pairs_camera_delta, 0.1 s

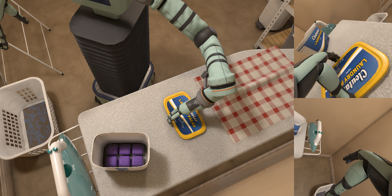R -375 -184 578, 2 43 90, -37 84 -40, 81, tips 13 -10 103, 18 89 104, 3 90 105. L 139 62 763, 3 43 90, 92 -36 15, 81, tips 13 21 97, 18 -100 97, 3 -100 98. Camera 1600, -2 -44 -90

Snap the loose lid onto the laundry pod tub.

R: position x=+0 y=+0 z=+0 rotation rx=-0.1 ry=+0.0 rz=+0.0 | L: position x=+0 y=-2 z=-2 rotation rx=+0.0 ry=-0.1 rz=+0.1 thumb thumb_x=+0 thumb_y=-3 thumb_z=+1 index index_x=+0 index_y=+4 index_z=+2 middle middle_x=+0 middle_y=+2 middle_z=+1
